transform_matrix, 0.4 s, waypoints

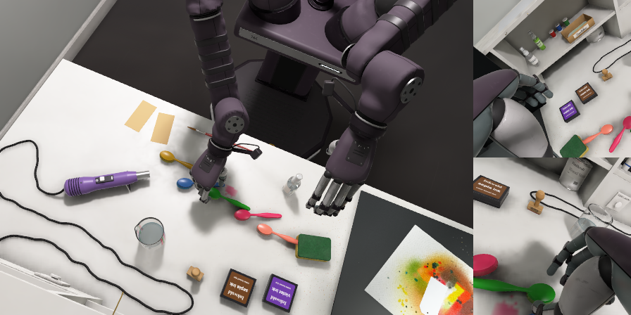R 686 -71 797, 4 17 -98, 96 -27 0, 23, tips 15 14 140, 15 69 141, 7 35 80, -9 33 70, -22 32 63. L 663 139 1095, 0 0 -100, -100 0 0, 114, tips 15 24 137, 21 -109 141, 4 -109 141, -13 -110 136, -28 -111 118. Camera 1005 -19 1795, -40 -3 -91, -36 92 13
right matrix: 0.265 0.963 0.044 0.686 0.949 -0.268 0.168 -0.071 0.174 -0.003 -0.985 0.797; gripper: 0.023; thumb: 0.015 0.014 0.140; index: 0.015 0.069 0.141; middle: 0.007 0.035 0.080; ring: -0.009 0.033 0.070; little: -0.022 0.032 0.063
left matrix: 0.000 -1.000 -0.002 0.663 -1.000 0.000 0.000 0.139 0.000 0.002 -1.000 1.095; gripper: 0.114; thumb: 0.015 0.024 0.137; index: 0.021 -0.109 0.141; middle: 0.004 -0.109 0.141; ring: -0.013 -0.110 0.136; little: -0.028 -0.111 0.118

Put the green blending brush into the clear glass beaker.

right matrix: 0.265 0.963 0.042 0.688 0.948 -0.268 0.168 -0.071 0.173 -0.004 -0.985 0.775; index: 0.015 0.070 0.141; little: -0.022 0.031 0.063
left matrix: 0.000 -1.000 -0.001 0.663 -1.000 0.000 0.001 0.139 -0.001 0.001 -1.000 1.095
